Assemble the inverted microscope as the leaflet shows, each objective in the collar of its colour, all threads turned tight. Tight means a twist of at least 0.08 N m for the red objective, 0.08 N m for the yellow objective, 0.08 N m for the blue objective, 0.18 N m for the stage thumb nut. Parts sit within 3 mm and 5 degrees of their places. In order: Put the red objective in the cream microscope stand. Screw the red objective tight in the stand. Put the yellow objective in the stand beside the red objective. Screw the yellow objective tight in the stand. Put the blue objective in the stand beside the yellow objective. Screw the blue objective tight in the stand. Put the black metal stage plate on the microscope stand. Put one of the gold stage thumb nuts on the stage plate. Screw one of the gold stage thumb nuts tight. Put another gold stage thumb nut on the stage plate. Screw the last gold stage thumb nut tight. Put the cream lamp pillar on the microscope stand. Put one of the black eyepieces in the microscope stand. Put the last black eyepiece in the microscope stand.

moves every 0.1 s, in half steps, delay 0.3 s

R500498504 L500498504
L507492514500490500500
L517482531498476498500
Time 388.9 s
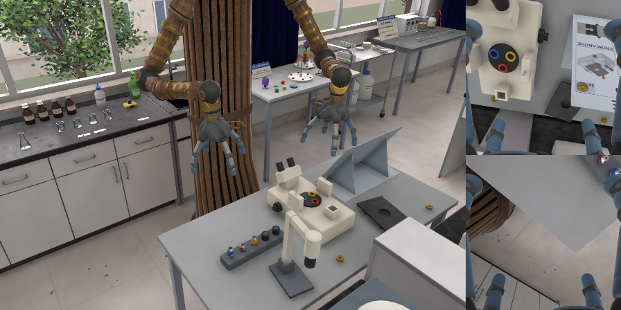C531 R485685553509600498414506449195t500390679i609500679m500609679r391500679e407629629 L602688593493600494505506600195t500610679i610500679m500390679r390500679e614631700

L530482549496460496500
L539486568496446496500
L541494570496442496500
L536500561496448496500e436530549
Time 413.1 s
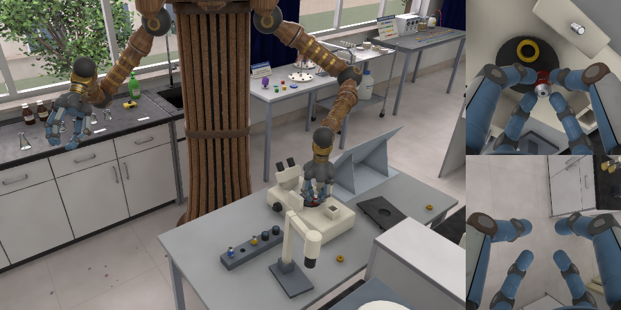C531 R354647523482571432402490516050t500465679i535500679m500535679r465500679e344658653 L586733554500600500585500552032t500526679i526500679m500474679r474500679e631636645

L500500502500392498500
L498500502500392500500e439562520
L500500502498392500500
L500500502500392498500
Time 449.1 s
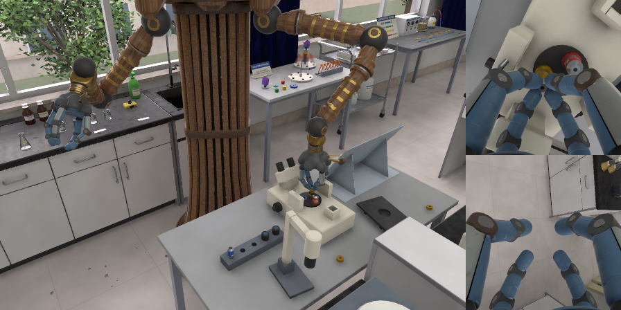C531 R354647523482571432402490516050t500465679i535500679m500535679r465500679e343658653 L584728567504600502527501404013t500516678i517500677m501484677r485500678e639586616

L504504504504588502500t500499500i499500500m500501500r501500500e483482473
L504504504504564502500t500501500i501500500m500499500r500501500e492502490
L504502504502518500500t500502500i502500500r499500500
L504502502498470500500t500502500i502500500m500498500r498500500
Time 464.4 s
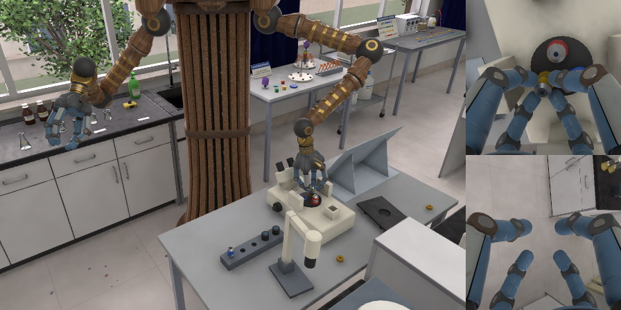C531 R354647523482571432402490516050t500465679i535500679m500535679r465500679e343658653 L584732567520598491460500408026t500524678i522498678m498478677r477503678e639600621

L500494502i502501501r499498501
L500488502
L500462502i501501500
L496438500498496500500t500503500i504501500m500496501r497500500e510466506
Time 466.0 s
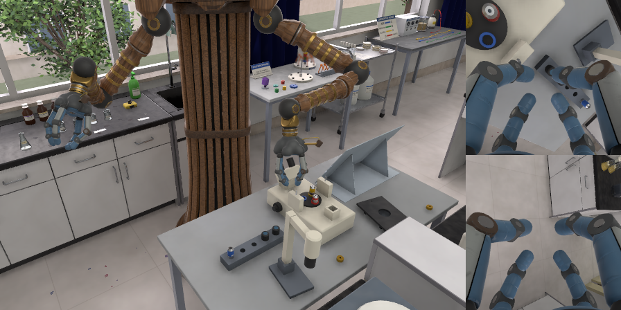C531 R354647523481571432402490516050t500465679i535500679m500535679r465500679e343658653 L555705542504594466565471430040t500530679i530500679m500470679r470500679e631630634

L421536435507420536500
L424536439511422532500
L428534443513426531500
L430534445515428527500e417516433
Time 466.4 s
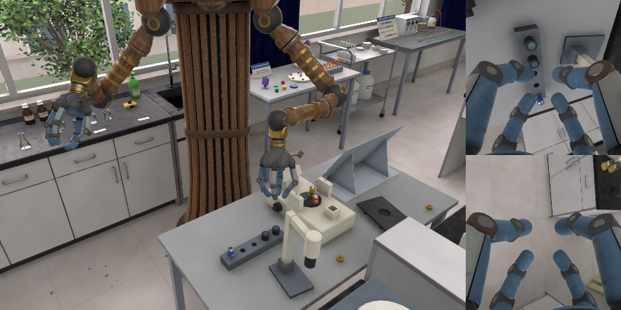C531 R354647523481571432402490516050t500465679i535500679m500535679r465500679e343658653 L538711528498594465598495479040t500530679i530500679m500470679r470500679e610654630

L434534447519430523500e454474406
L436530445519432521500e472448393
L438528445521432519500e468434389
L438526445525432517500e444442396
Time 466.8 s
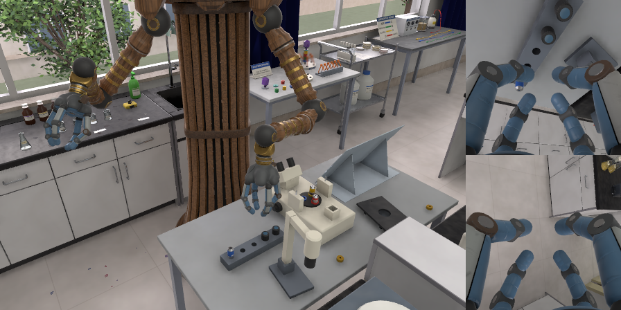C531 R354648523481571432402490516050t500465679i535500679m500535679r465500679e343658653 L522719515494596474592516536040t500530679i530500679m500470679r470500679e587664618

L440526446527434515500e417460413
L442532452526438511500e403472428
L446534456524442507500e397470436
L461540470516458505500e414478454
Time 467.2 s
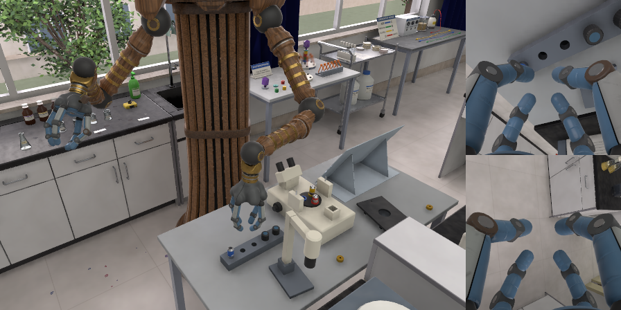C531 R354648523481571432402490516050t500465679i535500679m500535679r465500679e343658653 L507726501491599490554514583040t500530679i530500679m500470679r470500679e574650590

L482548487508478502500
L498538500502490500500
L502516502
hold
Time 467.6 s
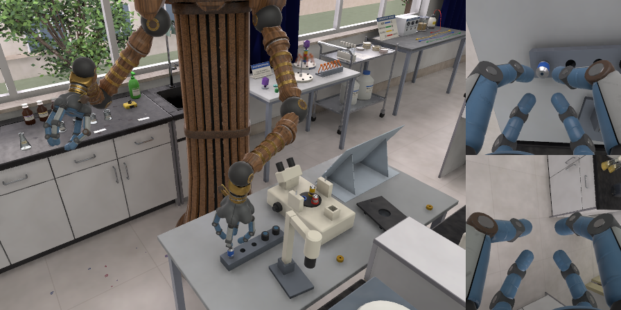C531 R353648523481571432402490516050t500465679i535500679m500535679r465500679e343658653 L497733493488599502522501598040t500530679i530500679m500470679r470500679e559646581

hold
L500514504
L500530504498502500500
L500536506
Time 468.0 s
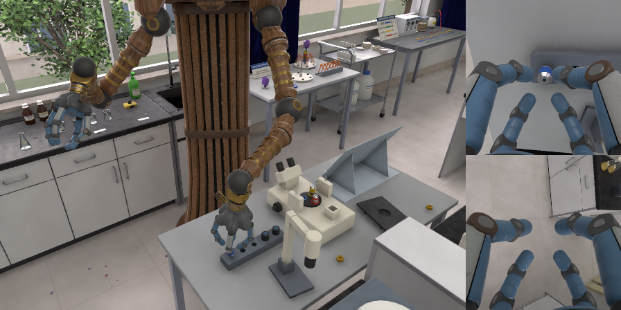C531 R354647523482571432402490516050t500465679i535500679m500535679r465500679e344658653 L497738493488599502518500598040t500530679i530500679m500470679r470500679e555646580

L500528504t500497500i498500500m500504500r503500500
L502516504t500495500i495500500m500506500r505500500
L502506502t500495500m500506500r505500500
Lt500495500i495500500m500506499r506500500
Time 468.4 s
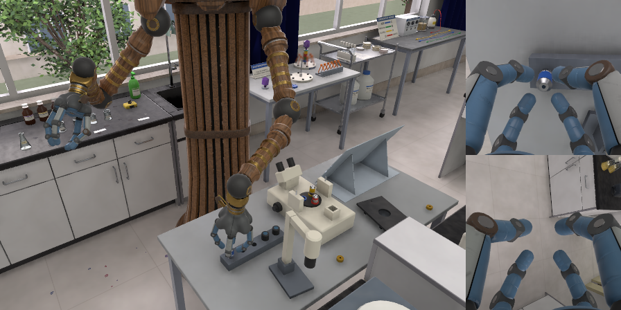C531 R354648523482571432402490516050t500465679i535500679m500535679r465500679e344658653 L496745493488599502519500598040t500530679i530500679m500470679r470500679e552647581

L502498502t500495500i495500500m500506499r506500500
Lt500495500i495500500m500506500r506500500
Lt500495500i495500500m500505500r506500500
Lt500500499i495500500m500502500r502500500
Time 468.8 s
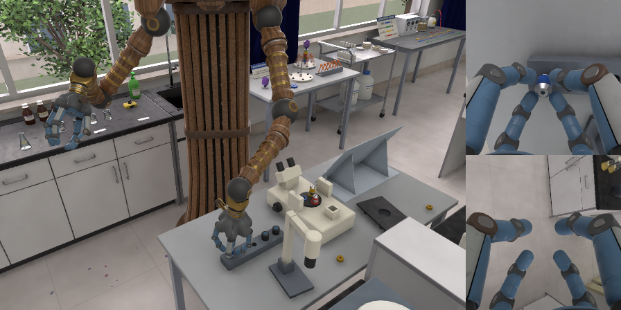C531 R354647523482571432402490516050t500465679i535500679m500535679r465500679e343658653 L496746493488599502519500598027t500523679i525500679m500477679r476500679e552647581

Lt500500499i494500500m500500499r501500499
L502484504t500494497i494500496m500508496r509500495
L502456504t500489495i488500493m500514493r515500492
L516440509496490502500i488500493m500515493r516500492e544502510
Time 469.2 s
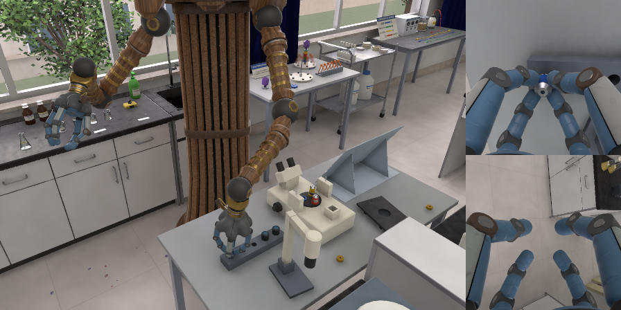C531 R354647523482571432402490516050t500465679i535500679m500535679r465500679e344658653 L496746493488599502519501598022t500521679i521500680m500480680r480500680e552647581

L539440518490476502500t500490496i488500493m500515493r516500492
L557448526486466503500t500489495i486500492m500516492r517500491
L567454535484456505500t500487493i484500490m500518490r519500489
L572458539484450507500i483500490m500519489r520500489
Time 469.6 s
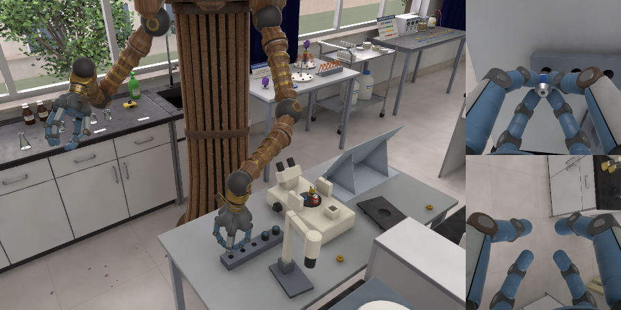C531 R353648523482571432402490516050t500465679i535500679m500535679r465500679e344658653 L497739493488599500516502599019t500520679i520500679m500481679r481500679e558648583

L576460541486448509500
L582458547488446512500e532556605
L586456556490444512500e518556611
L590454564493442514500e498556610
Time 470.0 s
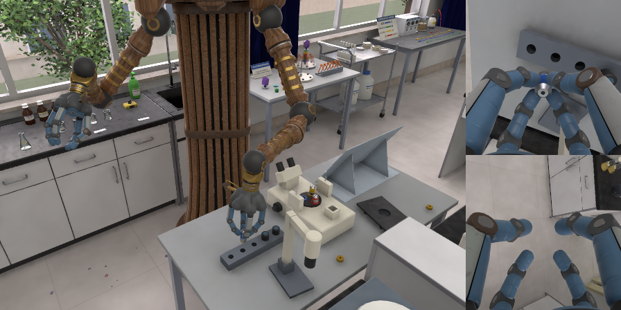C531 R354647523482571432402490516050t500465679i535500679m500535679r465500679e344658653 L513727500487597482480516597018t500519679i519500678m500481679r481500679e576663607

L589454572497442514500e478552605
L589454576504442512500e466542589
L585458579508446512500e461532572
L583460581512448510500m499519490r519501489e462526559
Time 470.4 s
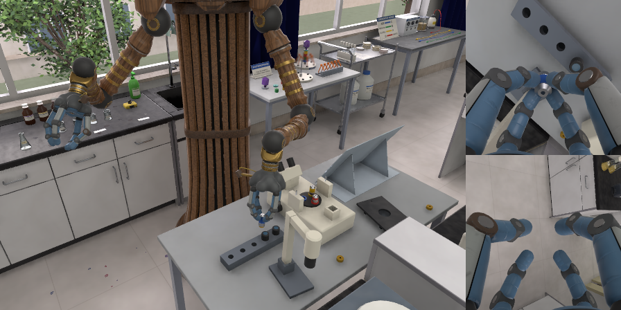C531 R354647523482571432402490516050t500465679i535500679m500535679r465500679e343658653 L531717512487594469440518578018t500519679i519500678m500481679r481500679e575676632

L581460585514448509500e462520543
L577462587518450507500
L571468585518454505500
L551482564516466503500
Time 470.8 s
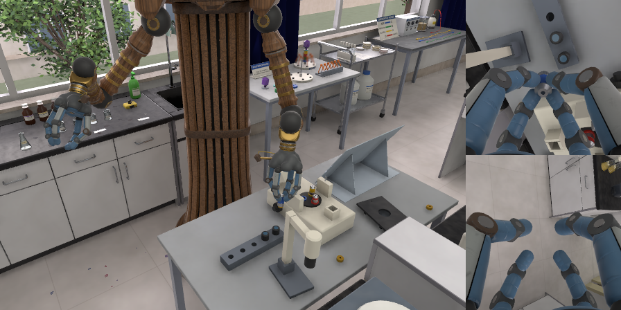C531 R354647523482571432402490516050t500465679i535500679m500535679r465500679e343658653 L549707529491594468413508549018t500519679i519500678m500481679r481500679e565683647

L532496543512478500500
L525502531510484500500
L525500529508486500500e508498504
L525498531508486500500e526496509
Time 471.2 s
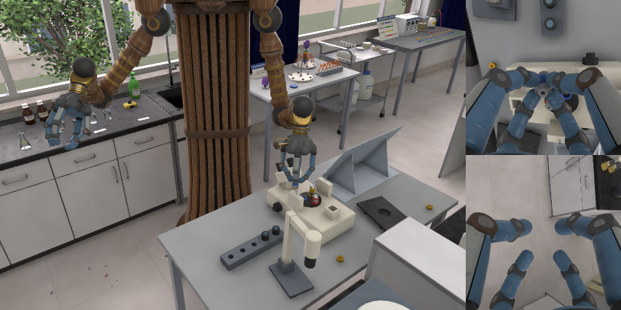C531 R354647523482571432402490516050t500465679i535500679m500535679r465500679e343658653 L562701544495597476402501522018t500519679i519500678m500481679r481500679e558685652

L525498531508486500500e559490514
L521508529508486500500e555490520
L521524527506488500500e513498521
L517532525506490500500t500488494m498519490r520501489e477506517
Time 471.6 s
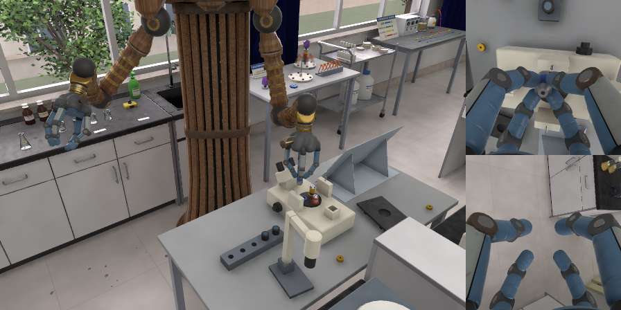C531 R354648523482571432402490516050t500465679i535500679m500535679r465500679e343658653 L566701549497598480401500512018t500519679i519500678m500481679r481500679e559685653

L515532523506490500500e457510512
L513532523504490500500e430514503
L513530521504492500500e402514492
L510522510502494498500e411506482
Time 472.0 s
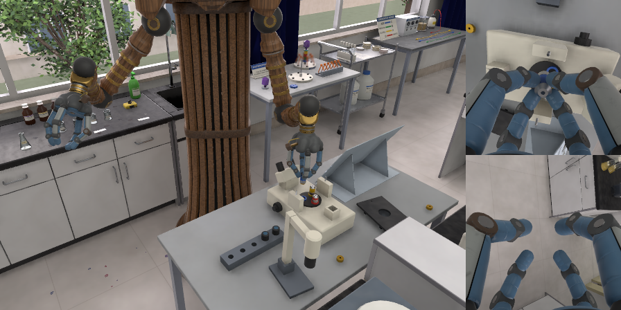C531 R354647523482571432402490516050t500465679i535500679m500535679r465500679e343658653 L571705555499599484400499503018t500519679i519500678m500481679r481500679e562685658

L504520508502496498500e432500487
L504524512e454500496
L502528512e462500500
L504526510502498498500e474500501
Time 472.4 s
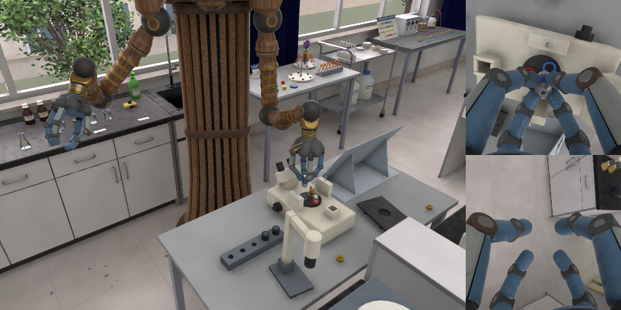C531 R354647523482571432402490516050t500465679i535500679m500535679r465500679e343658653 L573711558499599486400499497018t500519679i519500678m499482679r481500680e543687656

L504520508e486500501
L504520506e490500502
L502530504500498500500e480498501
L502544504e468496501
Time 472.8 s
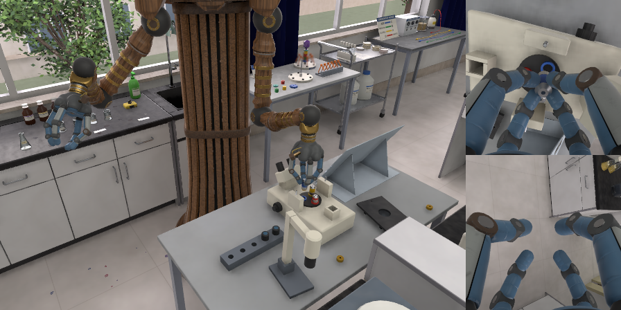C531 R354647523482571432402490516050t500465679i535500679m500535679r465500679e343658653 L574717559500599487400499495018t500519679i519500678m499482679r481500680e533687656

L502536504500500500500e476498499
L500514502e490500500
hold
hold
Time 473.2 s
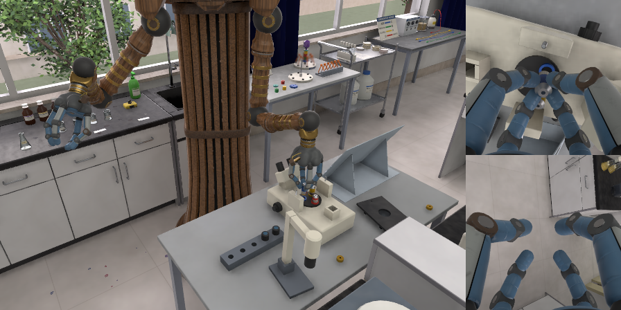C531 R354647523482571432402490516050t500465679i535500679m500535679r465500679e343658653 L574724560500599488400499494018t500519679i519500678m499482679r481500680e529687657

hold
hold
Li484501491m498519489r520501488
L504498502
hold
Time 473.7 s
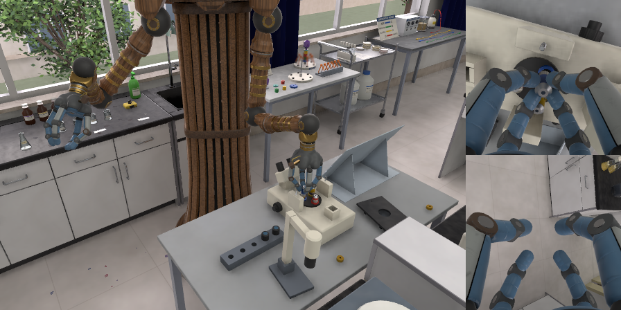C531 R354647523482571432402490516050t500465679i535500679m500535679r465500679e343658653 L574726560500599488400499494018t500519679i519500678m499482679r481500680e527686656

hold
L500506506
L498514508500500498500
L498514506
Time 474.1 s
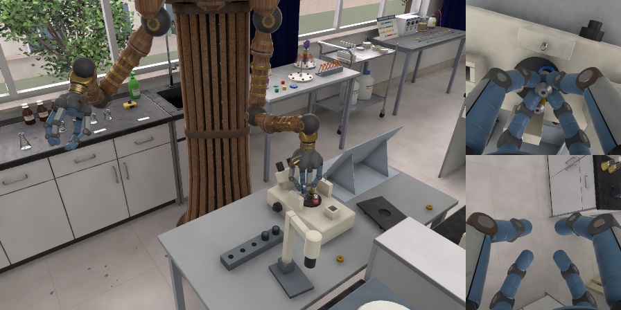C531 R354647523482571432402490516050t500465679i535500679m500535679r465500679e343658653 L574726560500599488400499494018t500519679i519500678m499482679r481501679e527687656

L500510504
L502508502
L502508502
L502506502
